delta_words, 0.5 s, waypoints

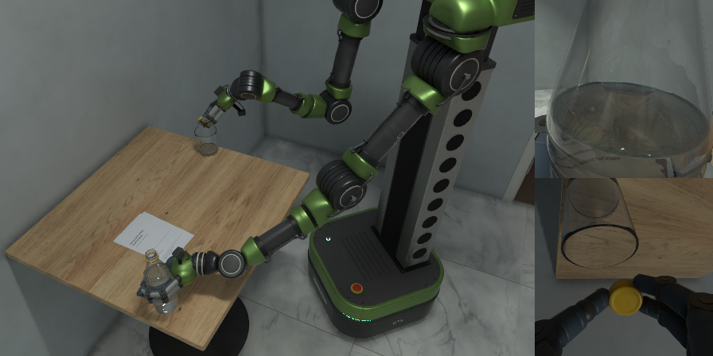R -246 884 1273, -73 67 -13, 7 -12 -99, 21, tips 0 -20 145, 12 17 146, -12 19 146. L -337 931 613, -79 0 -61, -61 0 79, 0, tips 0 0 140, 12 -2 133, -12 -2 132. Camera 1031, -2 67 74, 100 3 0

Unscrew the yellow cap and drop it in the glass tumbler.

R left 1 down 8 away 9 cw 2 close 15t500525489i500481492m500477490 L down 2 tipaway 0t500477486i500516490m500517487
